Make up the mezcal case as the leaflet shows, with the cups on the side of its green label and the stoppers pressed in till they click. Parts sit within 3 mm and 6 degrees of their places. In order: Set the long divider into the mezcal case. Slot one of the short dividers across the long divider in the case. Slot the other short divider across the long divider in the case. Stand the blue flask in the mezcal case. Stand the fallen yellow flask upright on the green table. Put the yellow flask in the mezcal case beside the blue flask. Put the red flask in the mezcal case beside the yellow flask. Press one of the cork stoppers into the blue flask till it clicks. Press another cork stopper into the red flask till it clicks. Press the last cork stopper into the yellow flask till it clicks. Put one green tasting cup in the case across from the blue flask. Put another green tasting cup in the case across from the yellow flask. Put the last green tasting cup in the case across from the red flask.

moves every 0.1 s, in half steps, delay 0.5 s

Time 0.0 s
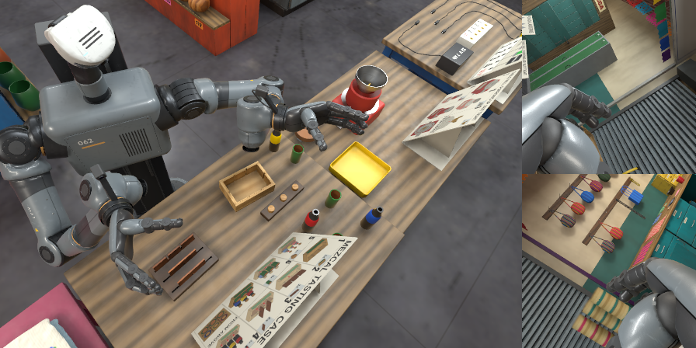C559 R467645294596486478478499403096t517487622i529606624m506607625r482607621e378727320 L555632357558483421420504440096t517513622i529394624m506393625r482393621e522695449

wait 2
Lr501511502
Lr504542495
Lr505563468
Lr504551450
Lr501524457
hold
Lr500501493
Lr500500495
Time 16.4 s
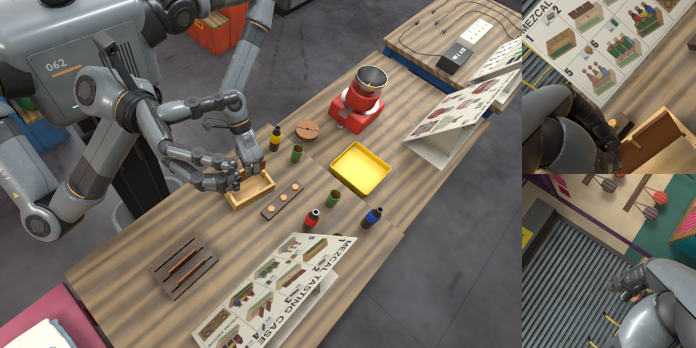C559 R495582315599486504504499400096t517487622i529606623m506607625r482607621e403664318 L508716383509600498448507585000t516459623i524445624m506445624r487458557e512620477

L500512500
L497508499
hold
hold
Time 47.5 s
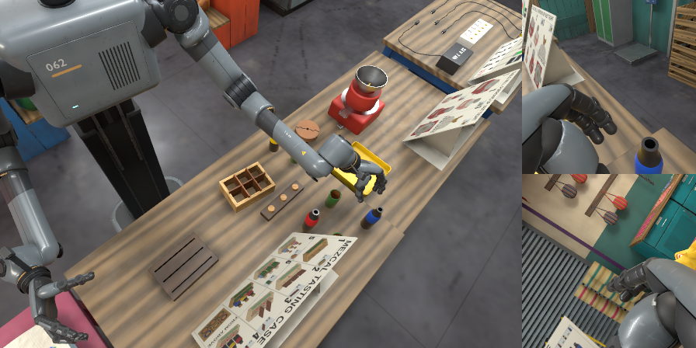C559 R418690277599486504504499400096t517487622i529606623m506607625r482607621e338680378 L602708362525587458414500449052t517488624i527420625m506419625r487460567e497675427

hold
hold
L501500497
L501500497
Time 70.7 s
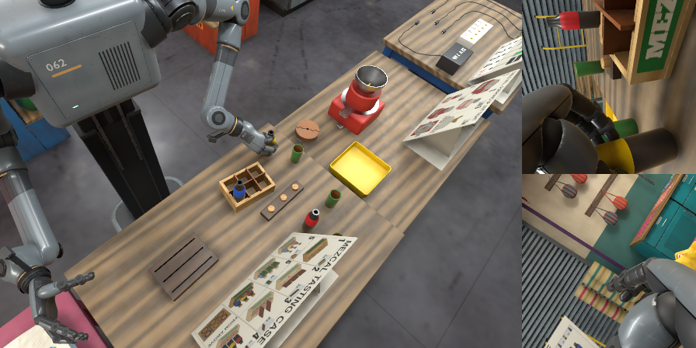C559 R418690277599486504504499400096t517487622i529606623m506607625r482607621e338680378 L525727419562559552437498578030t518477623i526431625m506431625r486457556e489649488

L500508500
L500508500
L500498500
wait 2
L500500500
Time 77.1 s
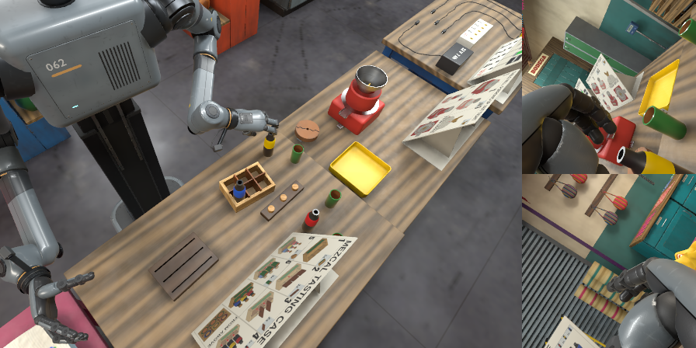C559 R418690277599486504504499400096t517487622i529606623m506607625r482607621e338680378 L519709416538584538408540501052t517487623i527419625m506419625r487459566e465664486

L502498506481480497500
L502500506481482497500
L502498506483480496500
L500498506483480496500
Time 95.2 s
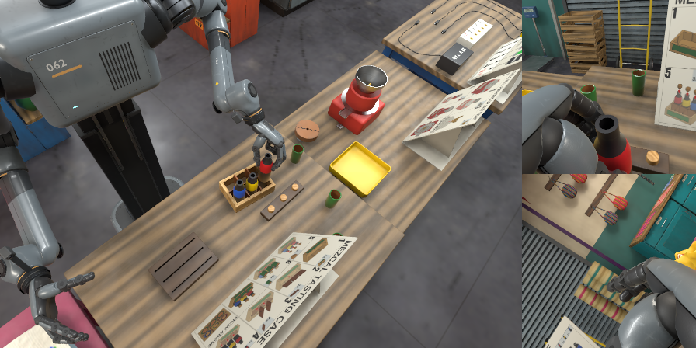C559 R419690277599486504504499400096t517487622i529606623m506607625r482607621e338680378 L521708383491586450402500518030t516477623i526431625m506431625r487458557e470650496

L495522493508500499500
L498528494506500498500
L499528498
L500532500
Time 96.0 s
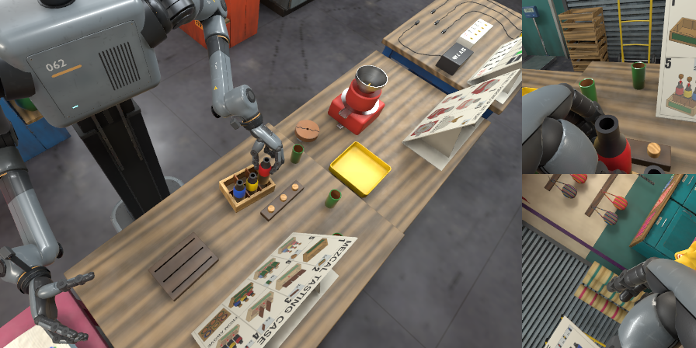C559 R418690277599486504504499400096t517487622i529606623m506607625r482607621e338680378 L520713383492588453402501518030t516477623i526431625m506431625r487458557e471653494

L500518500
hold
L499502503
hold
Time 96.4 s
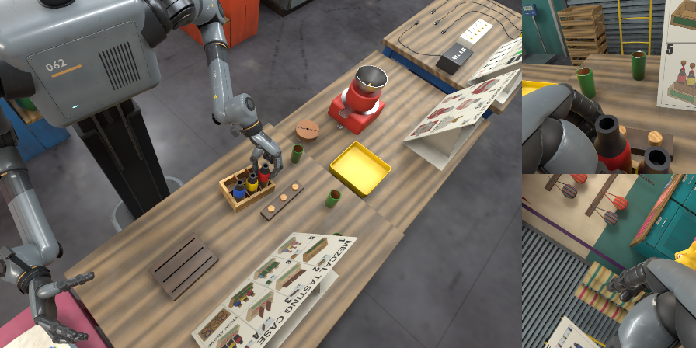C559 R418690277599486504504499400096t517487622i529606623m506607625r482607621e338680378 L520722383492588453402501518030t516477623i526431625m506431625r487458557e469657492

hold
hold
hold
L502498499
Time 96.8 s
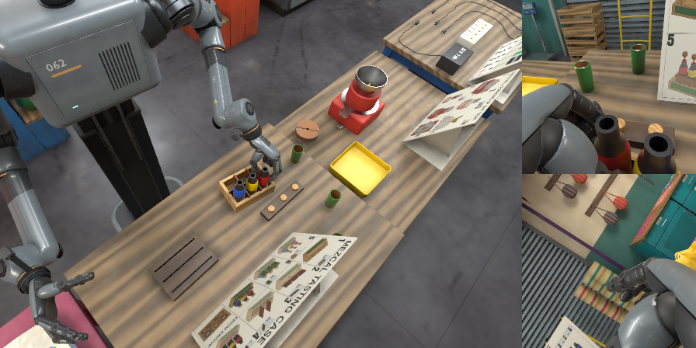C559 R418690277599486504504499400096t517487622i529606623m506607625r482607621e338680378 L520725383492588453402501518030t516477623i526431625m506431625r487458557e467659490

L502496499
L503498501
hold
L500502500
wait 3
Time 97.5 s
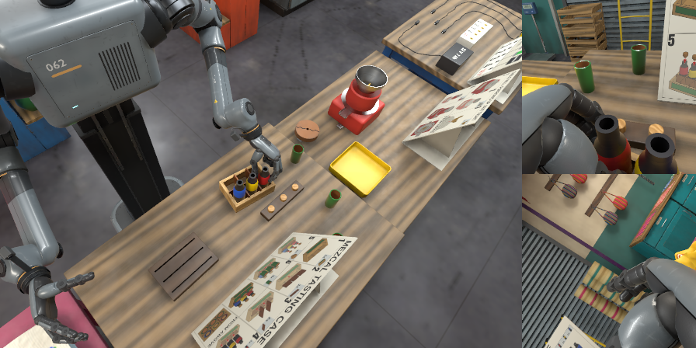C559 R418690277599486504504499400096t517487622i529606623m506607625r482607621e338680378 L521725383492588453402501518030t516477623i526431625m506431625r487458557e467659490

Lt501487497i499507498m500507498
Lt500499500i500501500m500501500
Lt500501500i500499500m500499500
Lt500501500i500498500m500498500
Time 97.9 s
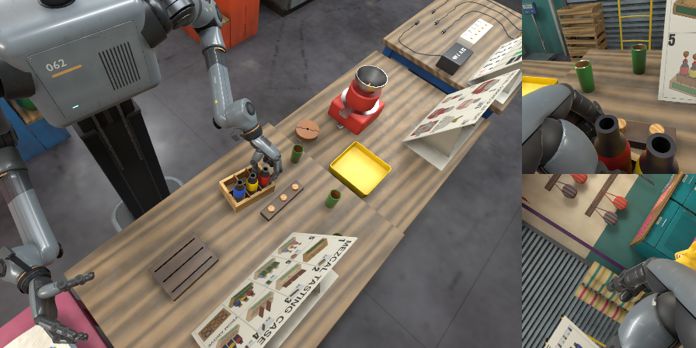C559 R418690277599486504504499400096t517487622i529606623m506607625r482607621e338680378 L521725383492588453402501518030t516477623i526431625m506431625r487458557e467659490

Lt500501500i500498500m500498500
Lt500502500i500497500m500497500
Lt501508500i501492500m500492500r500501504
Lt501508500i501491500m500491500r500502506
Lt501505500m500493499r500502506
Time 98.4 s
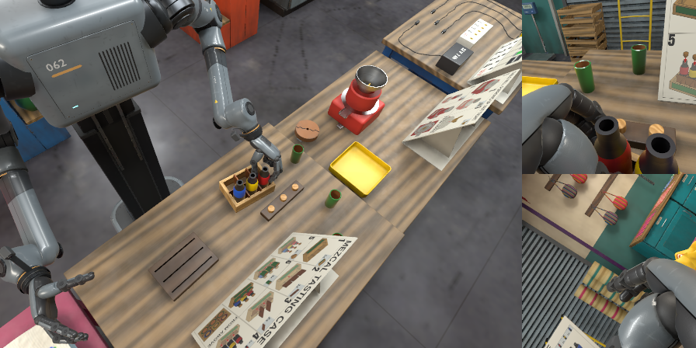C559 R418690277599486504504499400096t517487622i529606623m506607625r482607621e338680378 L521725383492588453402501518034t516480624i526429625m506430625r487458557e467659490

Lr500501506
Lr500500504
hold
L500488504
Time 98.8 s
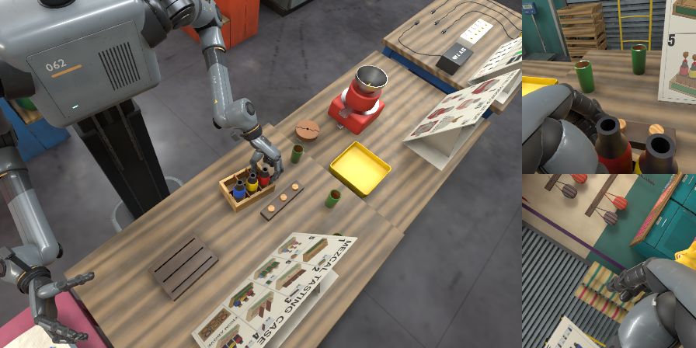C559 R418690277599486504504499400096t517487622i529606623m506607625r482607621e338680378 L521725383492588453402501518044t516485624i526423625m506424625r487459559e467659490

L501464508r500500501
L502444510
L501436513e521454524
L501440513
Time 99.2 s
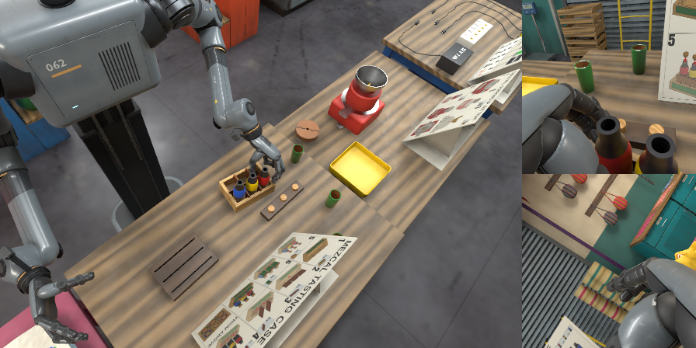C559 R418690277599486504504499400096t517487622i529606623m506607625r482607621e338680378 L521725383492588453402501518052t517488623i527419625m506419624r487460566e467659490

L502452510
L502468504
L501484502
L500496500502500499500
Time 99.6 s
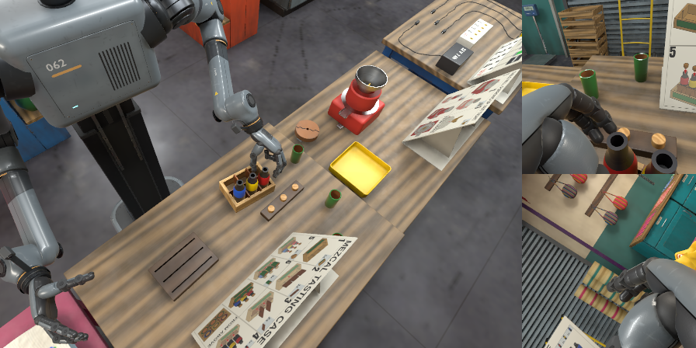C559 R418690277599486504504499400096t517487622i529606623m506607625r482607621e338680378 L521717385492588453402501518052t517488623i527419625m506419624r487460567e468655493

L500500500
hold
hold
hold
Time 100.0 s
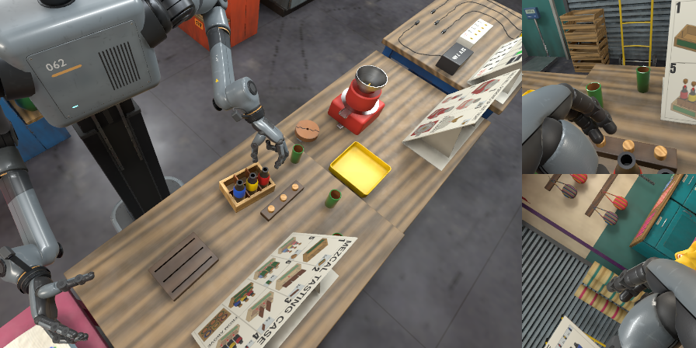C559 R418690277599486504504499400096t517487622i529606623m506607625r482607621e338680378 L521707386492588453402501518052t517488623i527419625m506419624r487460567e471647497

hold
L502500499
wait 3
L503488481507494501500t500495500i500505500m500505500
L506478461513486501500
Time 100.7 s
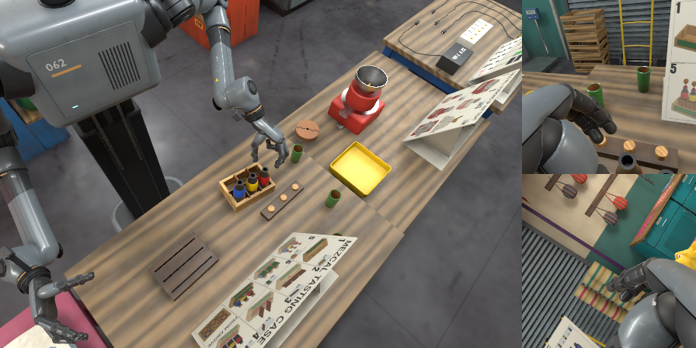C559 R418690277599486504504499400096t517487622i529606623m506607625r482607621e338680378 L521707387492588454402501518052t517488623i527419625m506419624r487460567e471647497

L511480448520482501500t500495500i500505499m500505500
L515494442522482502500t500496500i499506499m500505500e574558421
L516514439523480504500t500496500m500505500e569564403
L516530439525478503500t500496500i500503500
L512544445527478502500t500498500i500500501m500501500
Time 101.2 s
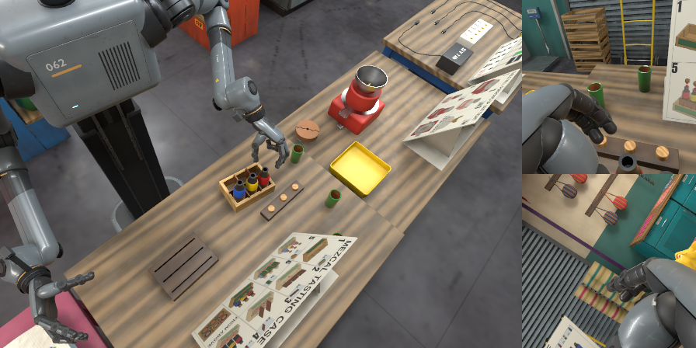C559 R418690277599486504504499400096t517487622i529606623m506607625r482607621e338680378 L522707385493589455401500516051t517487624i527420625m506420624r487460567e473648496

L510556451529476501500t500491499i500504500m500504499r500500498
L507562458527476502500t500499500i500501500m500501500r500499500
L504560466525478503500m500499500r500500501
L501552476520484502500i500498500r500500501
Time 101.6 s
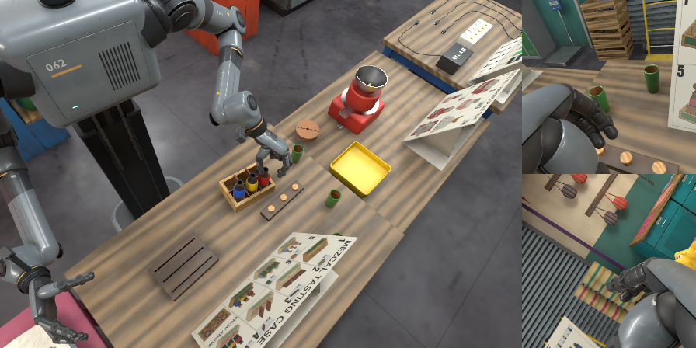C559 R418690277599486504504499400096t517487622i529606623m506607625r482607621e338680378 L525706374497595469400498502038t517481624i526427624m506427624r487460567e488661480

L498538486515488500500e502510452
L498520494
L500506500
L501500502500500500500
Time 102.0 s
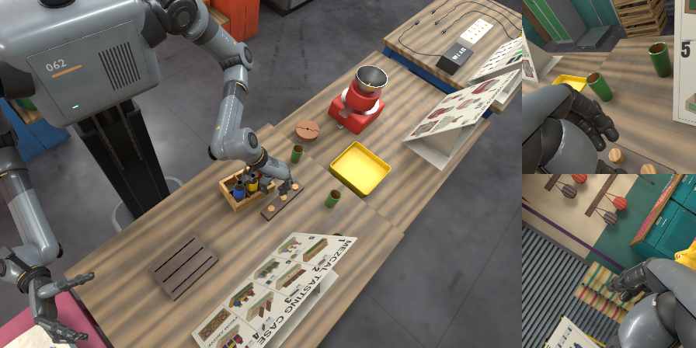C559 R418690277599486504504499400096t517487622i529606623m506607625r482607621e338680378 L528717364500599488401498483028t517475623i526430624m506430624r487460566e493673456

hold
L502504499
L501526497
L500546496500498500500
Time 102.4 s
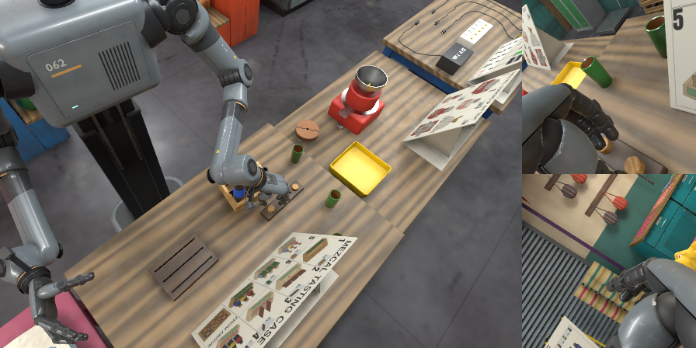C559 R418690277599486504504499400096t517487622i529606623m506607625r482607621e338680378 L528725360500600500403500474033t517478624i526428624m506428624r487460567e493676444

L500548496
L499538498
L500520500
hold
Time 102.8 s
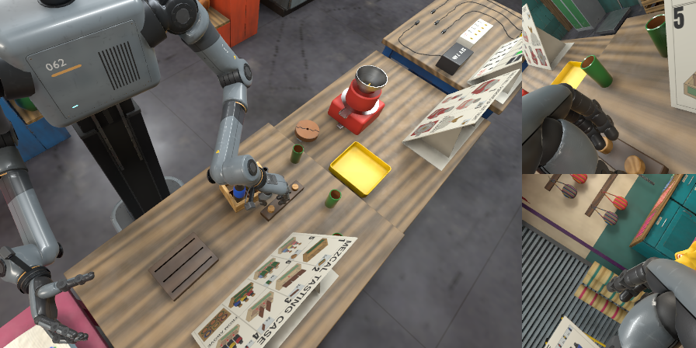C559 R418690277599486504504499400096t517487622i529606623m506607625r482607621e338680378 L528726361500600500404500474034t517478624i526428624m506428624r487460567e493676444

L500500500
hold
Lt500497500i500502500m500502500
Lt500495500i500504500m500504500
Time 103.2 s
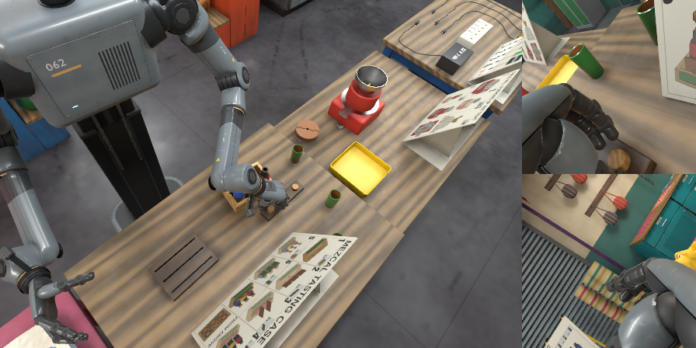C559 R418690277599486504504499400096t517487622i529606623m506607625r482607621e338680378 L528735360500600500404500473034t517478624i526428624m506428624r487460567e491678443

Lt500495500i500504500m500504500
Lt500495500i500504500m500504500
Lt500496500i500504500m500504500
Lt500496500i500504500m500504500
Lt500496500i500504500m500504500
Lt500496500i500505500m500504500
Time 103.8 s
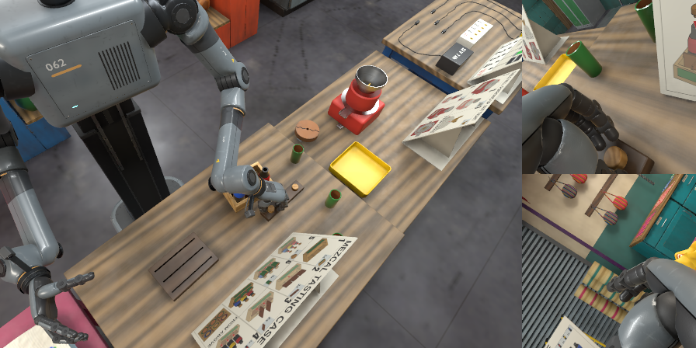C559 R418690277599486504504499400096t517487622i529606623m506607625r482607621e338680378 L528736360500600500404500473029t517476624i526430624m506430624r487460567e491678443

Lt500501500i500499500m500504500
Lt500494498i500503499m500502499
Lt502479493i499509497m500507497r500500497
Lt503473490i499513496m500510495
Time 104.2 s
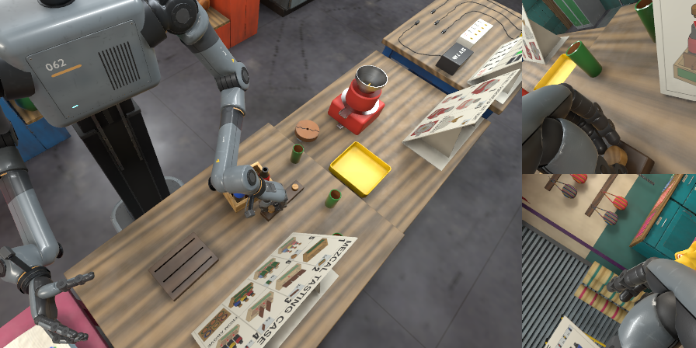C559 R418690277599486504504499400096t517487622i529606623m506607625r482607621e338680378 L528736360500600500404500473019t517470624i525435625m506435624r487460567e491678443

L500496500t503476491r500500497
L500480500i499513496m500511495r500500497
L499462503500502500500r500500497
L493456503500506500500r500500497e512492513
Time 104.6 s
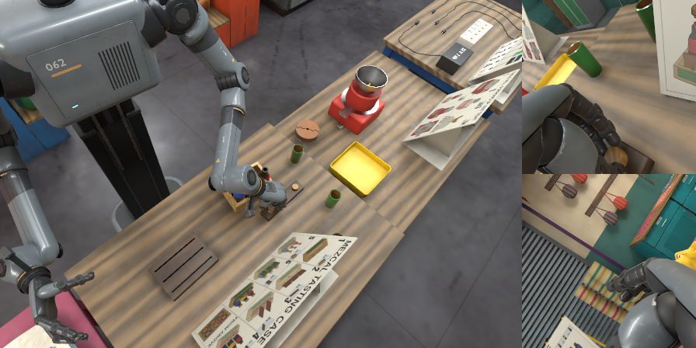C559 R418690277599486504504499400096t517487622i529606623m506607625r482607621e338680378 L528736360500600500404500473016t517469623i525436625m506437624r487460567e491678443

L483454507500512500500t503477491r500500497e513488521
L470438512500522500500e513486532
L459422517500530500500m500512495r500499497e513480542
L449412518500536500500t503475490i499514495e514476544
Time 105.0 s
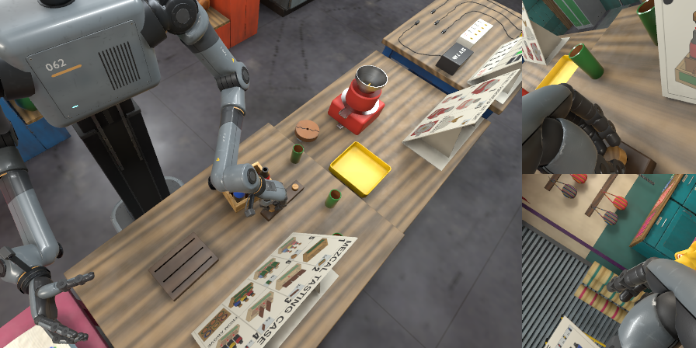C559 R418690277599486504504499400096t517487622i529606623m506607625r482607621e338680378 L528733360500600500404500473013t517467623i525437625m506437624r487460563e491678443

L443410519502538499500t504472488i499516494m500514493e512476540
L433420521502536499500t505469486i499518493m500516492r500499499e511478537
L430436524500534500500t505468485
L439458525501528502500r500499499
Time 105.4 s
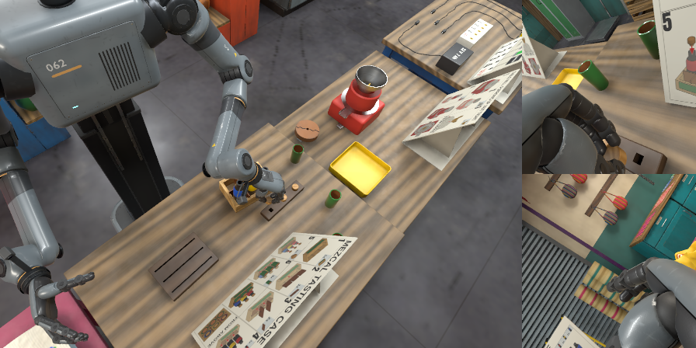C559 R418690277599486504504499400096t517487622i529606623m506607625r482607621e338680378 L523721362500600500401500485013t517467623i525437625m506437624r487460559e494675448

L451478522501520502500m500517492
L473490513
hold
hold
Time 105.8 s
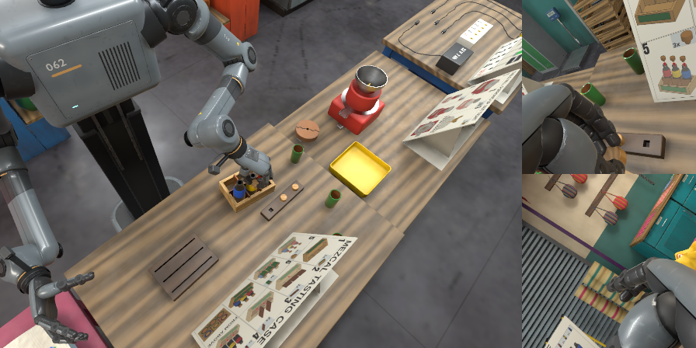C559 R418690277599486504504499400096t517487622i529606623m506607625r482607621e338680378 L510703366500600500401501513013t516466623i525437624m506437624r487458557e496670457

hold
hold
hold
L497518499
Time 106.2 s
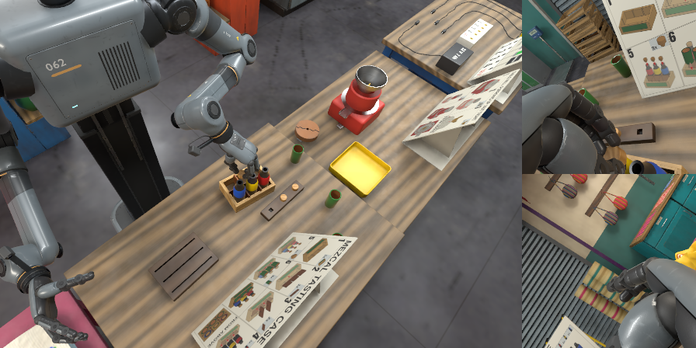C559 R418690277599486504504499400096t517487622i529606623m506607625r482607621e338680378 L501698370500600500403500525012t516466623i525437624m506437624r486458556e496667463

L497534499
L497536499
L500530500
L500524500e503496503
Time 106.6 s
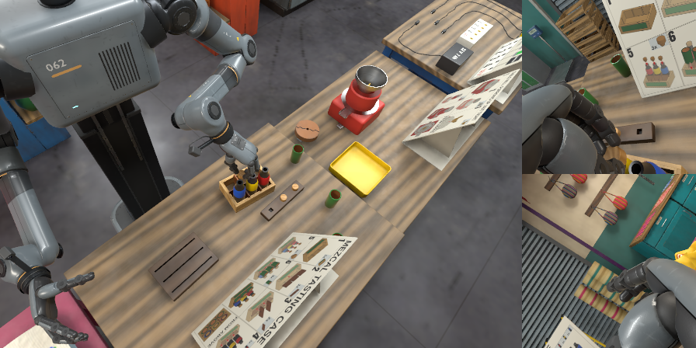C559 R418690277599486504504499400096t517487622i529606623m506607625r482607621e338680378 L502698369500600500403500524012t516466623i525437624m506437624r486458556e496668463

L500518500
hold
hold
L500500500
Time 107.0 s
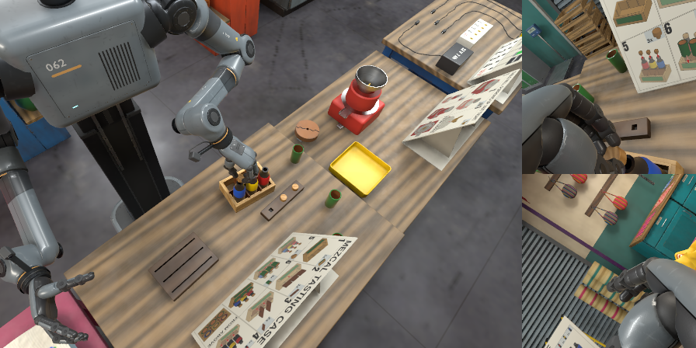C559 R418690277599486504504499400096t517487622i529606623m506607625r482607621e338680378 L501705369500600500403500524012t516466623i525437624m506437624r486458556e494668464

hold
hold
L500506500
L502512499
